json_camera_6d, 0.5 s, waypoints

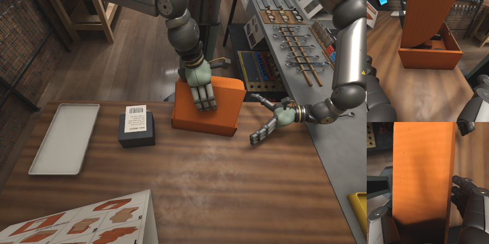R 83 -98 600, 36 50 79, -4 85 -52, 90, tips 0 -52 145, 23 55 147, 0 55 146, -23 56 146. L 254 -22 661, -92 4 40, 19 -83 52, 126, tips 0 102 125, 23 -102 129, 0 -102 129, -23 -102 129. Base. Camera 612, 2 -52 -86
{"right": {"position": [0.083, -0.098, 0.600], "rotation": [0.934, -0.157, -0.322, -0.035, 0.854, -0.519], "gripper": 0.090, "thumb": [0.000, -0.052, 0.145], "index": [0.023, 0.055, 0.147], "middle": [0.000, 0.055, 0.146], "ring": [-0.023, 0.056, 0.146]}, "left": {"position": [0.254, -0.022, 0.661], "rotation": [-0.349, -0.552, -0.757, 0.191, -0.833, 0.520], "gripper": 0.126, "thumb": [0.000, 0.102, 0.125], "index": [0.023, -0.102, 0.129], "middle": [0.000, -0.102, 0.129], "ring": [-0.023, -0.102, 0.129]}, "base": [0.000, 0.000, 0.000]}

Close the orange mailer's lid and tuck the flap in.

{"right": {"position": [0.084, -0.098, 0.602], "rotation": [0.933, -0.160, -0.321, -0.028, 0.859, -0.511], "gripper": 0.075, "thumb": [0.000, -0.050, 0.145], "index": [0.023, 0.053, 0.147], "middle": [0.000, 0.051, 0.146], "ring": [-0.023, 0.053, 0.147]}, "left": {"position": [0.247, -0.026, 0.669], "rotation": [-0.335, -0.532, -0.778, 0.179, -0.846, 0.501], "gripper": 0.126, "thumb": [0.000, 0.103, 0.124], "index": [0.023, -0.102, 0.128], "middle": [0.000, -0.102, 0.129], "ring": [-0.023, -0.102, 0.129]}, "base": [0.000, 0.000, 0.000]}
